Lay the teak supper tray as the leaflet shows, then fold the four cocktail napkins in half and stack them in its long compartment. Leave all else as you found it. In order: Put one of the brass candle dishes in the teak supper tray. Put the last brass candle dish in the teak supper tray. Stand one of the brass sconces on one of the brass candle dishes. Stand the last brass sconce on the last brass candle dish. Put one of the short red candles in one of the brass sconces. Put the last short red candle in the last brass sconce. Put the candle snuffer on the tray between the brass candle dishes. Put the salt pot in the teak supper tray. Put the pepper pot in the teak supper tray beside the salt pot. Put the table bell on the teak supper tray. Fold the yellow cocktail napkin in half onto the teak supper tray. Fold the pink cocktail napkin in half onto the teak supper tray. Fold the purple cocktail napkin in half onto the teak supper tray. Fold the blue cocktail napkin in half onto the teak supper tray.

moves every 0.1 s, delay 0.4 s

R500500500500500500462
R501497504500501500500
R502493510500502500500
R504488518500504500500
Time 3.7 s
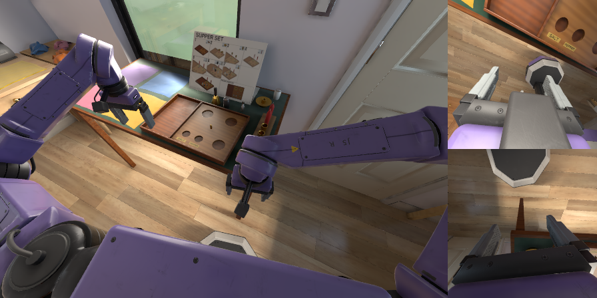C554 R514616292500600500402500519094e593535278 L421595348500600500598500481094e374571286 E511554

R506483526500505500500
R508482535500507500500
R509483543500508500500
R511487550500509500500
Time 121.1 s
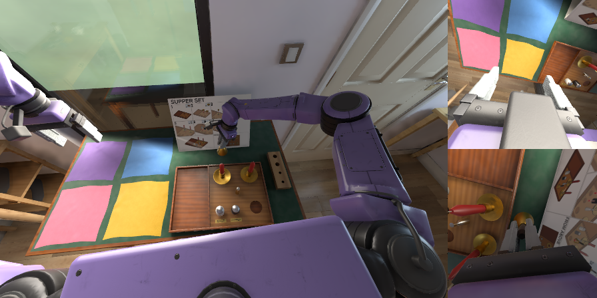C558 R495654353477597488452500588016e572568319 L388594318500600500599500514094e364570244 E492558

R520497453500485499500
R513499449499484499500
R508500447499484500500
R506500447499483500500
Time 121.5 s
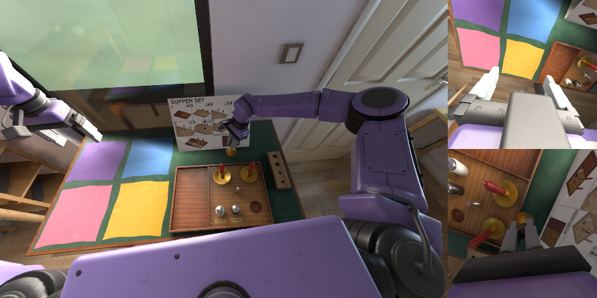C558 R507647347479597485440499580016e583562315 L388594318500600500599500514094e364570244 E492558

R505500447499483500500
R506500447499484500500
R507500447500484500500
R511501450500483500500
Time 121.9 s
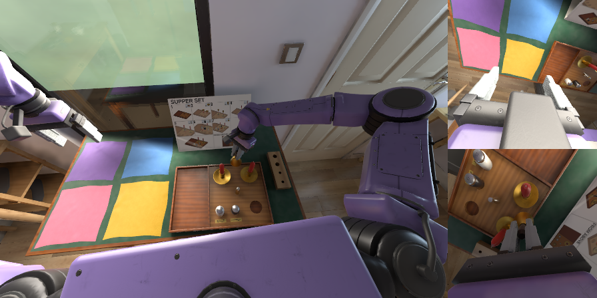C558 R511647332482597482428500569016e591560312 L388594318500600500599500514094e364570244 E492558

R517503454500482500500
R523504458499482500500
R528505462499482500500
R531505463499482499500
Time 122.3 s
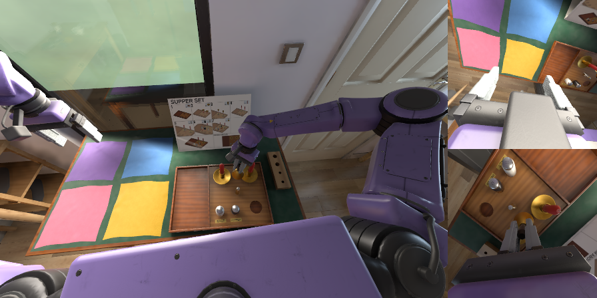C558 R513647316485597479417500556016e594558309 L388594318500600500599500514094e364570244 E492558

R531506464500482499500
R531507464500481499500
R531510464500482500500
R529518468500484500500
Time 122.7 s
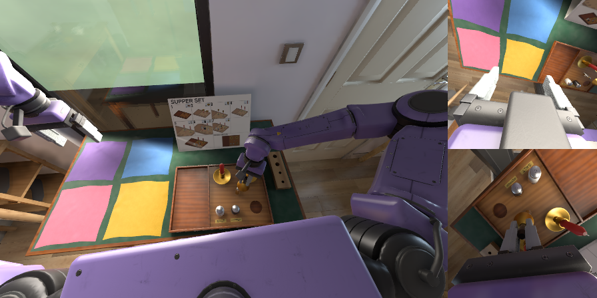C558 R519648303489597476408499539016e599557306 L388594318500600500599500514094e364570244 E492558

R525527473499487500500
R518534481499491499500
R511537489500494499500
R505534495
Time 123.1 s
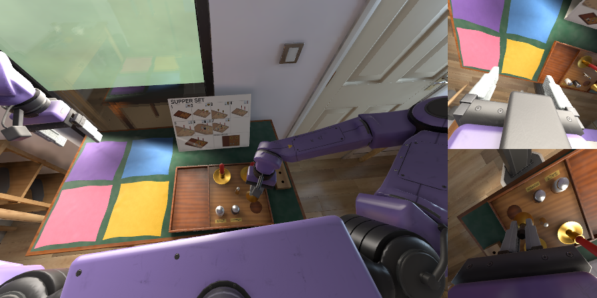C558 R529651292494597475402500520016e605557302 L388594318500600500599500514094e364570244 E492558

R502528498500499500500
R501517499
R501509499
hold
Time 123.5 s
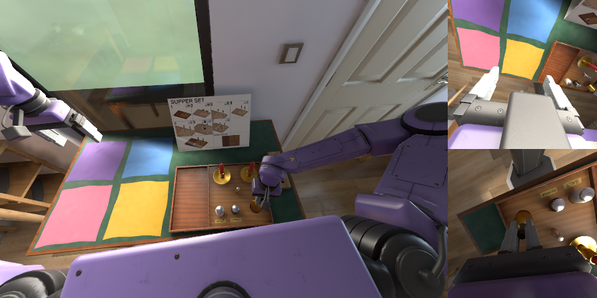C558 R534661286498597474401500511016e606560301 L388594318500600500599500514094e364570244 E492558

hold
hold
hold
R499502500
